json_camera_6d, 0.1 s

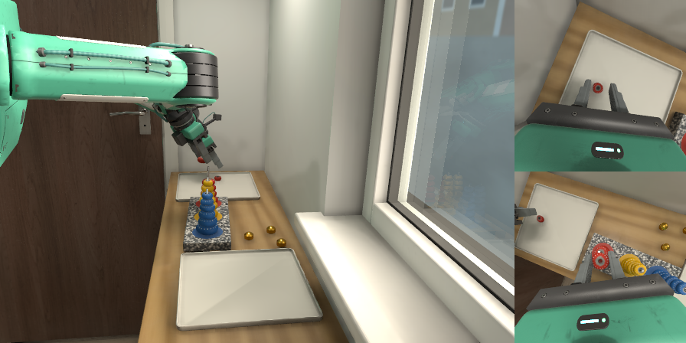R -158 -43 1240, 37 74 56, 61 26 -75, 31. L -146 -32 1562, 45 78 43, 35 28 -89, 35. Base. Camera 516, 2 -95 -30
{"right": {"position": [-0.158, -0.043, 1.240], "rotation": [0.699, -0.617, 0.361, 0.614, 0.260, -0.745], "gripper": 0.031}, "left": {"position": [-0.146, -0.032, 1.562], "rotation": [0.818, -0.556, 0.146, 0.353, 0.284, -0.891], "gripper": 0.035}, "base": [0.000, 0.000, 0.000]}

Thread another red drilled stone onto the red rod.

{"right": {"position": [-0.150, -0.041, 1.250], "rotation": [0.699, -0.617, 0.361, 0.614, 0.260, -0.745], "gripper": 0.021}, "left": {"position": [-0.147, -0.020, 1.565], "rotation": [0.818, -0.556, 0.146, 0.353, 0.284, -0.892], "gripper": 0.035}, "base": [0.000, 0.000, 0.000]}
